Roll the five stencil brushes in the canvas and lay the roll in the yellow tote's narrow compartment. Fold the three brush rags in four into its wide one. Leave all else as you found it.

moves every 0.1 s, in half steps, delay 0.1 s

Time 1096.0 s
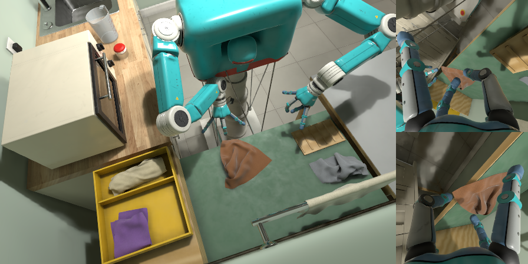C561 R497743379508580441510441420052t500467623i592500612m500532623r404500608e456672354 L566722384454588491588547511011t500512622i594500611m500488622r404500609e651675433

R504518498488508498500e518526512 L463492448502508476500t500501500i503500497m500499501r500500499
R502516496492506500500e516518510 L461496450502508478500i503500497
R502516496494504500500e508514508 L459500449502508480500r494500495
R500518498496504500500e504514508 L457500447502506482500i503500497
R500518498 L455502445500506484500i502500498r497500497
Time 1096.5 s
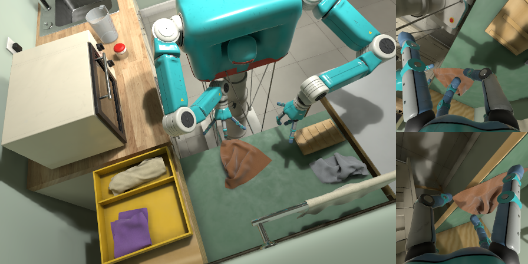C561 R498748378505576436506435424052t500467623i592500612m500533623r404500608e459677357 L556723371471595495595530506013t500513623i594500611m500487623r405500610e634674409

R500516498498502498500 L455506449500506484500r498500498
R500514496 L455508451502506482500
R500512496498502500500 L457508455502506482500i502500498
R500510496496502500500 L460508462500506484500
R502506496496502500500 L464508466500506484500i502500498
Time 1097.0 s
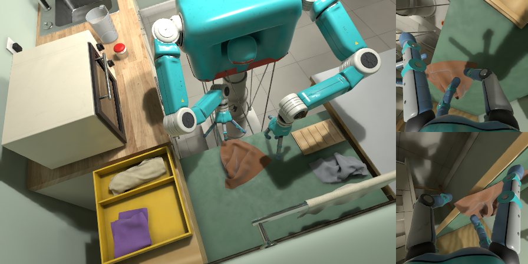C561 R498752376504575434504434425052t500467623i592500612m500533623r404500608e459680358 L544726357486599498599514500014t500513623i593500612m500487623r405500610e614671395

R502502496498502500500 L468510472500506486500i502500498
R500500492 L472508476500504490500
R500500490 L476508482500502494500i502500498
R502500486 L478510484500502496500i502500498
R500498484 L482510486500502496500
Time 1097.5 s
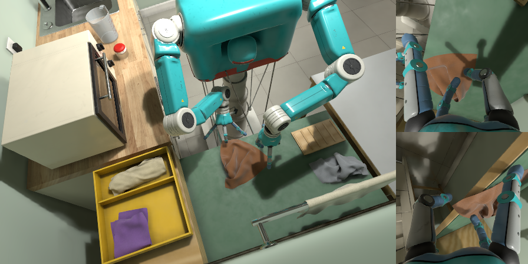C561 R498753374504574433504433426052t500467623i592500612m500533623r404500608e458679358 L537729351495600500600505496014t500513623i591500613m500487623r405500610e601670390

R500498484e498488492 L484510488500502496500
R500498484e500488494 L486510490500502496500i504500497
R500498484e498490494 L486508492500500496500
R500498484 L488508494498500496500
R500498486 L490508496498502496500i503500497
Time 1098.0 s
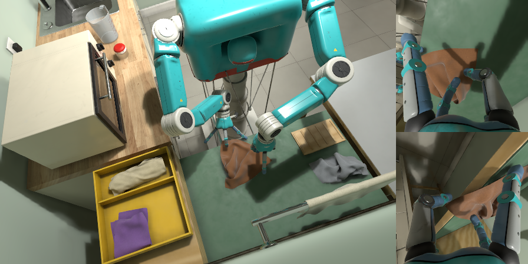C561 R499753369504574433504433426052t500467623i592500612m500533623r404500608e458677356 L533733348499600500600501495014t500513623i593500611m500487623r405500610e593670389

R500496492 Li503500497
Li503500497
L500498502i502500498
hold
hold
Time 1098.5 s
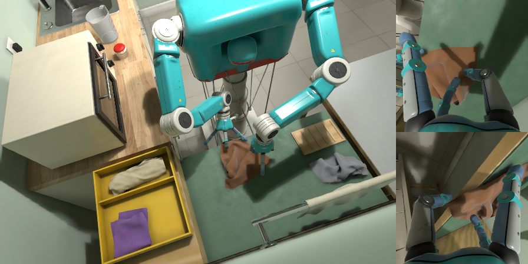C561 R499753368504574433504433426052t500467623i592500612m500533623r404500608e457676356 L532733347500600499600500494014t500513623i592500612m500487623r405500610e592670388

Li502500498
R500498502 Li502500498
R500498504 L498498502i502500498
hold
hold
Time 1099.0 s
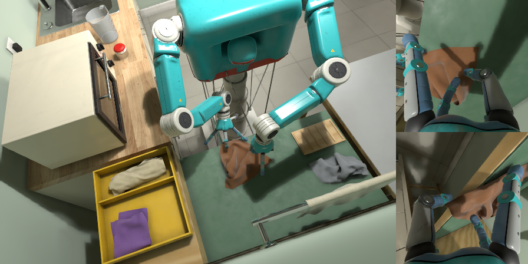C561 R499753368504574433504433426052t500467623i592500612m500533623r404500608e457676356 L532733347500600499600500494014t500513623i590500614m500487623r405500610e592670388

hold
Rt500504500m500496500
R500496504
R500496506m500496500
R500496506t500504500m500496500
R500494506t500504500m500496500
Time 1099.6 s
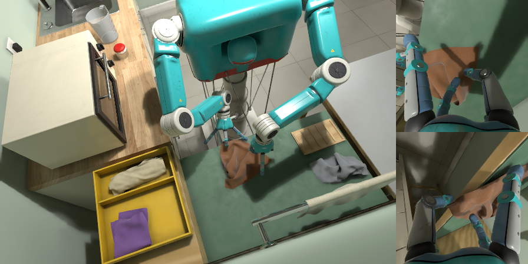C561 R499753369504574433504433426042t500472623i592500612m500528623r404500608e457676356 L532733347500600499600500494014t500513623i590500614m500487623r405500610e592670388

Rm500496500
R500496504t500504500m500496500
R500496504t500504500m500496500
R500494506m500496500
R500494506t500504500m500496500
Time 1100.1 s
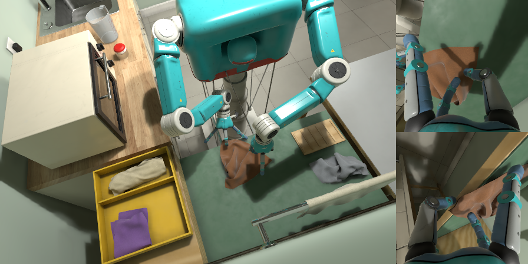C561 R499752370504574433504433426032t500478623i592500612m500523623r404500608e458677356 L532733347500600499600500494014t500513623i590500614m500487623r405500610e592670388

R500496506t500504500m500496500
R500496506m500496500
Rt500504500m500495500
R500496504t500504500m500495500
R500494506m500495500
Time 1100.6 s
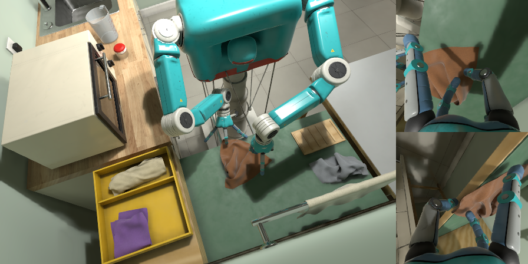C561 R499752371504574433504433426021t500483623i592500612m500517623r404500608e458677356 L532733347500600499600500494014t500513623i590500614m500487623r405500610e592670388

R500494506t500504500m500495500
R500496506t500504500m500495500
R500496504t500504500m500495500
R500496504t500504500m500495500
Rt500504501m500495500
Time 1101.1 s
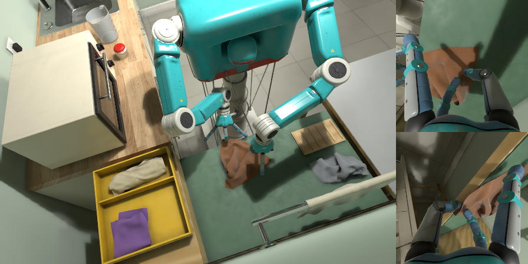C561 R499751372504574433504433426009t500489623i592500612m500511623r404500608e458677357 L532733347500600499600500494014t500513623i590500614m500487623r405500610e592670388

Rt500504501m500495500
Rt500505500m500494500
Rt500506499m500494500
Rt500506500m500493502
Rt500506499m500492500
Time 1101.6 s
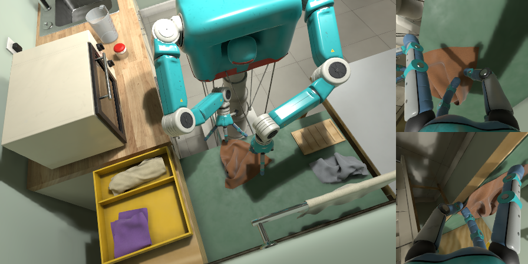C561 R499751372504574433504433426000t500493624i592500612m500506626r404500608e458677357 L532733347500600499600500494014t500513623i590500614m500487623r405500610e592670388

Rt500507499
Rt500508496m500486494
Rt500516491i501500499m500475487r503500503
Rt500522485i498500501m500465477r505500504
Rt500523484i496500503m500464475r505500504
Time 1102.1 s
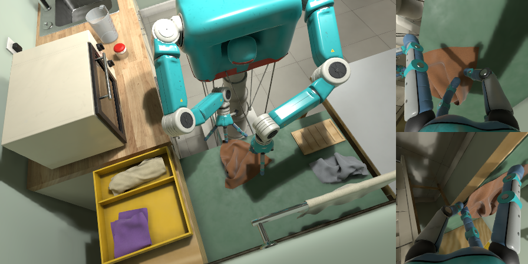C561 R499751372504574433504433426000t500494625i591500613m500504627r405500610e458677357 L532733347500600499600500494014t500513623i590500614m500487623r405500610e592670388

Ri496500503r505500504 L500510502
Ri497500502m500467477r505500504 L500526500
Rr505500504 L500536498
Rr506500504 L498540498
Ri501500499r506500504 L498540500
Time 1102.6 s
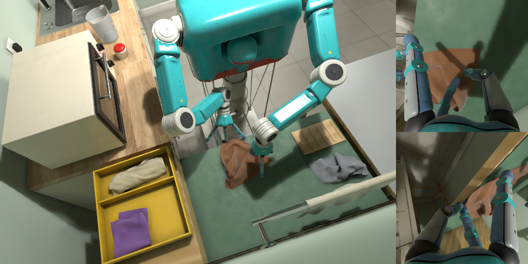C561 R499751372504574433504433426000t500494625i583500619m500502626r413500616e458677357 L532741347500600500600500494014t500513623i590500614m500487623r405500610e589674390

L500536500
Rr504500503 L500530500500500500500
L500524502
Rr502500501 L500518502
Rr498500499 L500514500
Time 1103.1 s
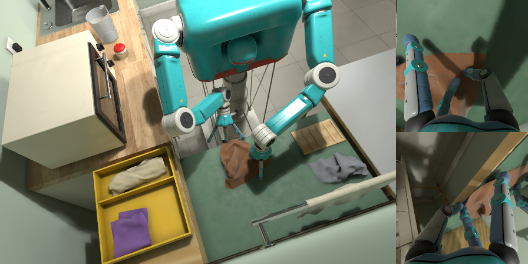C561 R499751372504574433504433426000t500494625i581500620m500502626r418500619e458677357 L532750347500600500600500495014t500513623i590500614m500487623r405500610e587678391

L500508500
L500502502
L500500502
hold
hold
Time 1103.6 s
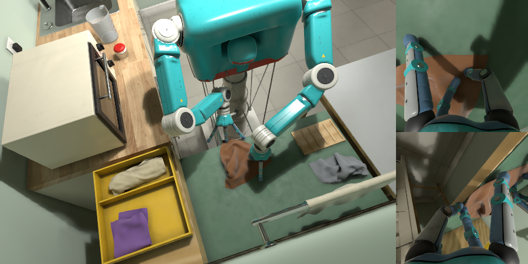C561 R499751372504574433504433426000t500494625i581500620m500502626r416500618e458677357 L532751347500600500600500495013t500513623i590500614m500487623r405500610e586679392

L502500502500498500500
L506500502500496500500
R500498502500498500500 L508500506500490500500
R500498504 L512500508500484500500
R498498504500496500500 L514500512500480498500
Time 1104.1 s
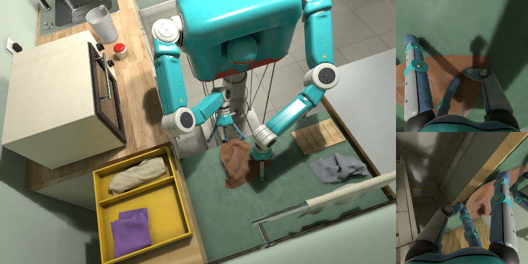C561 R499751372504574433505433426000t500494625i581500620m500502626r416500618e458677357 L534751348500600500600500504013t500513623i590500614m500487623r405500610e588679392

R498498504500496500500 L516500518500476498500t500501501e522500502
R498496504500496500500 L520500524500474500500
R500496504500496500500 L524500528500474500500m500499501
R500498504500496500500 L526500532500472500500
R498498506500494500500 L524500536502470500500
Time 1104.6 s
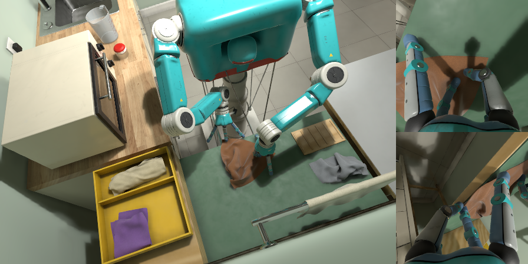C561 R499751373507574433507433426000t500494625i581500620m500502626r416500618e458677356 L539751354500600499597500526014t500513623i590500614m500486623r405500610e597681394

R498498506500494500500 L522500536502468500500
R498498506500496500500e506494498 L522502536500468500500
R498496504500496500500 L520502538500468500500
R498496504500494500500 L516502536502468498500
R498498504500494500500 L514502536502468498500
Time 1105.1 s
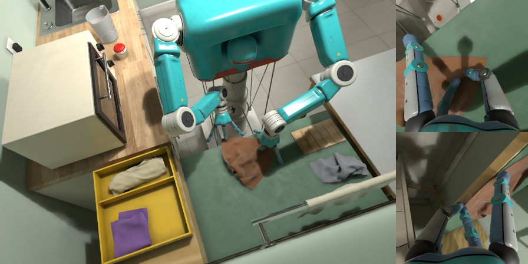C561 R498751374511574434512433426000t500494625i581500620m500502626r416500618e459676356 L544751364500600500583500556014t500513623i590500614m500486623r405500610e606685399

R498498504500496500500 L512502536500468500500t500502500
R498498506500496500500 L510502536500470500500
R498498504500496500500 L508502536502472498500
R498498504500496500500 L506502534502474498500
R498498504500496500500e488510504 L506502530500476500500
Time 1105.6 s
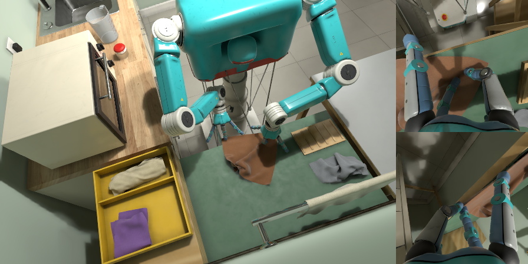C561 R498751375513574435515433427000t500494625i581500620m500502626r416500618e458675356 L546751372500600499565500576015t500515623i590500614m500486623r405500610e611689403

Re482514504 L506502530500478500500t500500501
R498498502500498500500 L504502530502480500500
R498498502500496500500e490506504 L504502528502482500500t500500501
R500498504 L504502524500484498500
L502502516500490498500
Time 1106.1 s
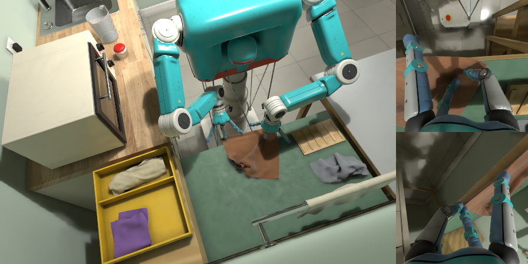C561 R497751376515575435516433427000t500494625i581500620m500502626r416500618e455678357 L547751378500600499552501586013t500513623i590500614m500486623r405500610e614692407

hold
R500498500
Lm500501500
L500502504t500502501
L500502508
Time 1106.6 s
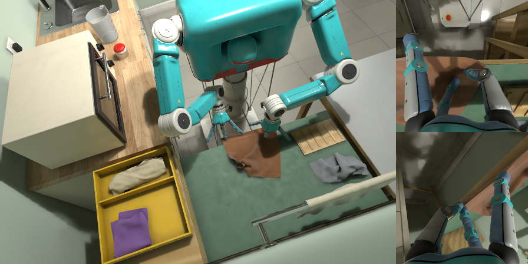C561 R498751376515575435516433427000t500494625i581500620m500502626r416500618e455678357 L547751379500600499550501586013t500513623i590500614m500486623r405500610e614693408

L498502514502500500500t500503501
L498502516
L498502514
L500502510t500503501m500499500
hold
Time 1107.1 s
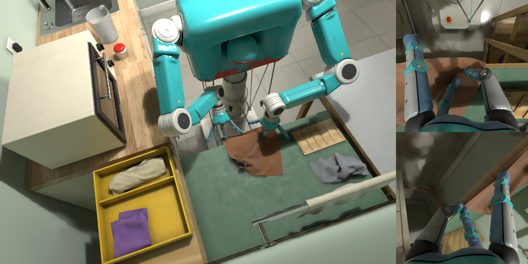C561 R497751376515575435516433427000t500494625i581500620m500502626r416500618e455678357 L547751381500600500550500587013t500513623i590500614m500487623r405500610e614693408

Lt500503501
hold
Rt500522485m500468478 L500500502t500508501m500495500
R500498500t500512491m500483490r496500497 L502492502t500518500m500485500
R500500498t500491497i508500494m500504497r491500493 L504482502t500527499m500475499
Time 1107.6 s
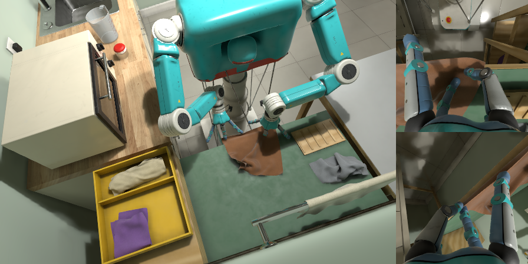C561 R498751376515575435516433427000t500494625i581500620m500502626r416500618e455678357 L547751381500600500550500587024t500520623i590500614m500483623r405500609e614693408

Rt500476498i513500491m500529499r492500494 L504474502t500517499m500482500
R500500500t500473499m500533496r492500494 L504474502t500506500m500491500
R500500500t500478499m500532496 L506474502t500497501
R500500500t500491500m500517498r497500497 L508474502498498500500
Rt500499500i503500497m500506500r497500497 L508476504492494500500
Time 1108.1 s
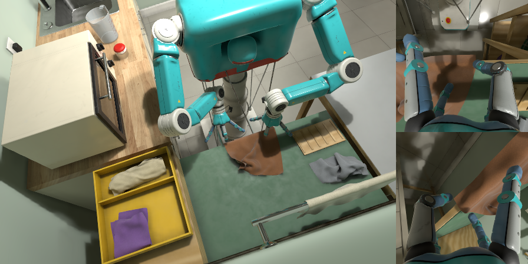C561 R498752375515575435516433427054t500466623i592500612m500533622r408500612e455678357 L549744382500600499549501587053t500533623i590500614m500467623r405500609e617691408

R500498500i503500497r496500496 L510480508486488502500t500499500
R500500500i503500497 L514480512482482504500
L516480516476478504500
R500500502 L516482520474476504500
L514482524474476504500
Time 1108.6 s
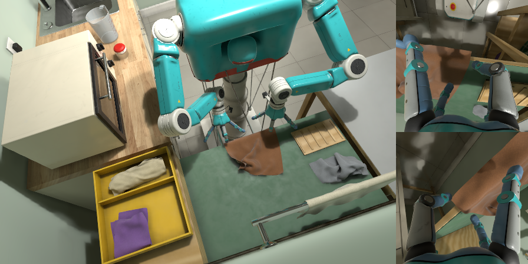C561 R498753375515575435516433427053t500467623i592500612m500533623r404500609e455678357 L553739384499598480534519592053t500533623i590500614m500467623r405500609e623693414

L514484524474476504500
L512488524474476504500
R502498502 L506494522474476504500
L502498520474478504500e498520522
L498502516476480504500
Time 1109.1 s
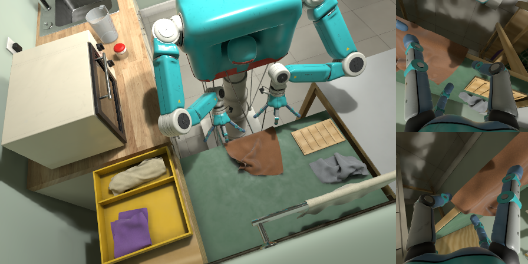C561 R498753375515575435516433427053t500467623i592500612m500533623r404500608e455678357 L555737390502590457511543590053t500533623i590500614m500467623r405500609e625698422

R500498500 L496506514478480504500
L496510516480480504500
L496514514480482502500
L496518512482484502500
L496518512482486502500
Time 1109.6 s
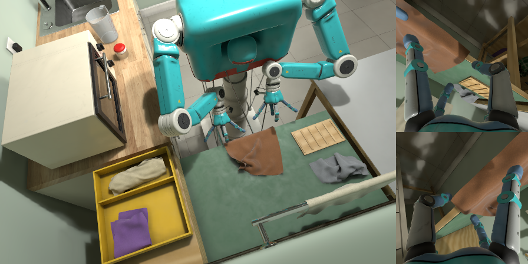C561 R498753375515575435516433427053t500467623i592500612m500533623r404500608e455678357 L554740393509580441494559580053t500533623i590500614m500467623r405500609e622705428

L498518512484486502500
L498518512486488502500
L498510508492494502500
L498502502
hold
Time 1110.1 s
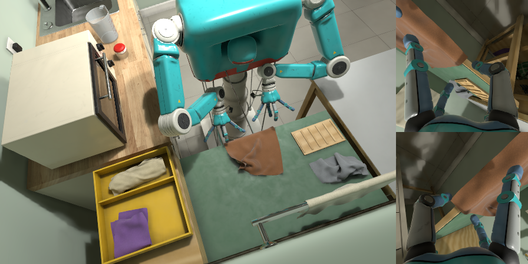C561 R498753375515575435516433427053t500467623i592500612m500533623r404500608e455678357 L554744395513574434486567573053t500533623i590500614m500467623r405500609e620709433

L500498502500500500500
R500498502
Rt500496500m500504500
Rt500488500m500512500 L500498500
R502498500t500480500m500521500
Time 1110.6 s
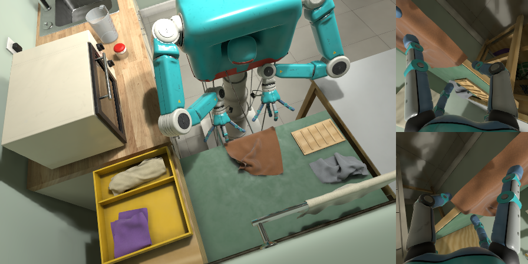C561 R498753375515575435516433427059t500463623i592500612m500536623r404500608e455678357 L554744395513574434486567573053t500533623i590500614m500467623r405500609e620709433

Rt500477500m500524500
hold
hold
hold
hold
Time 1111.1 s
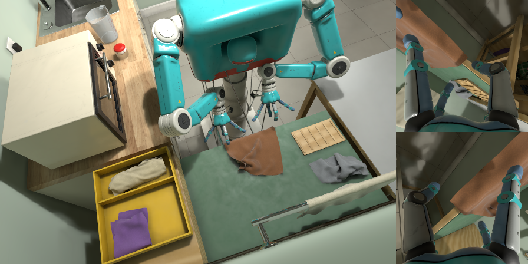C561 R498753375515575435516433427106t500441623i592500612m500559623r404500608e455678357 L554744395513574434486567573053t500533623i590500614m500467623r405500609e620709433

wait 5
R500498500
R500498498
hold
hold
R500496498
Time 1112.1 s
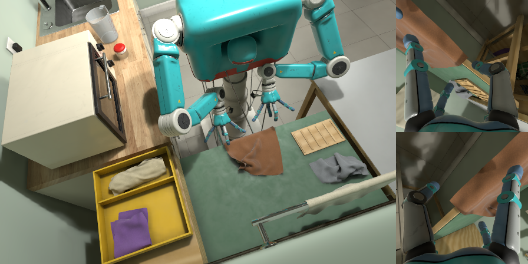C561 R498753375515575435516433427106t500440623i592500612m500559623r404500608e455678357 L554744395513574434486567573053t500533623i590500614m500467623r405500609e620709433

hold
R502498500
R502498500
R500498500
hold
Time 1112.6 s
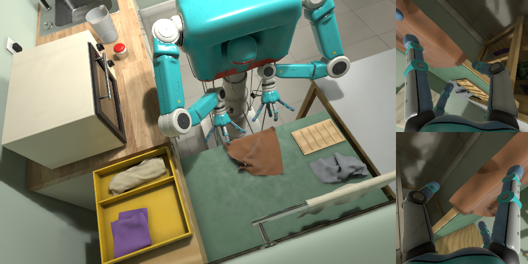C561 R499753374515575435516433427106t500440623i592500612m500559623r404500608e455678357 L554744395513574434486567573053t500533623i590500614m500467623r405500609e620709433

R500498498
hold
hold
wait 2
R504498488
R508498476e502482492
